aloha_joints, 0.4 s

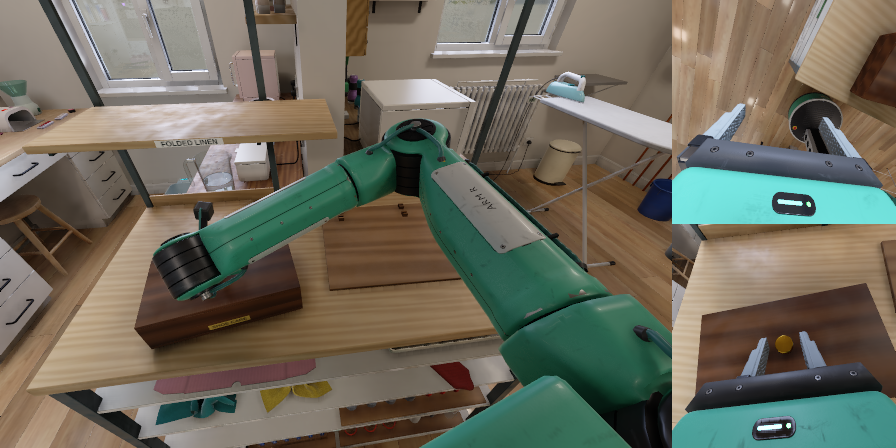R joints 97 11 -103 109 -130 88 107, 591 41 104, 69 -6 -73, -9 -100 0, 46. L joints 138 68 -123 103 109 -99 32, 513 439 267, 0 0 -100, 0 -100 0, 110. Torso joints 619. Base. Head -23 39. Camera 134 -31 540, 71 -30 -63, -38 -92 0
[2.417, 1.184, -2.146, 1.804, 1.907, -1.720, 0.557, 1.00, 1.690, 0.198, -1.801, 1.896, -2.270, 1.531, 1.876, 0.42, 0.619, 0.000, 0.000, 0.000, -0.395, 0.682]

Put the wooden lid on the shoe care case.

[2.418, 1.184, -2.146, 1.805, 1.907, -1.720, 0.557, 1.00, 1.753, 0.214, -1.726, 1.959, -2.187, 1.599, 1.867, 0.69, 0.619, 0.000, 0.000, 0.000, -0.394, 0.682]
